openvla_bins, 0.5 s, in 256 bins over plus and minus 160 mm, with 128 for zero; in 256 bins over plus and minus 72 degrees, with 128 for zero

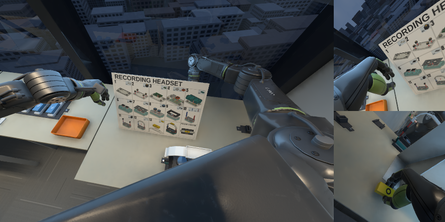R 157 -66 731, 0 53 85, -5 85 -53, 25, tips 14 26 125, 24 65 126, 6 67 125, -9 40 60, -21 40 55. L -265 -43 506, 0 52 85, 1 85 -52, 11, tips 15 -34 125, 24 -60 126, 6 -60 126, -10 -40 66, -21 -39 60. Base. Head -20 58. Camera 621, 0 -53 -85

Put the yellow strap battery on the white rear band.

137 97 87 128 163 184 26 128 128 128 128 128 128 128 128 128 128 129 127 128 128 126 128 128 128 128 128 128 30 128 128 128 128 128 128 128 128 128 128 128 128 128 128 128 128 128 128 128 128
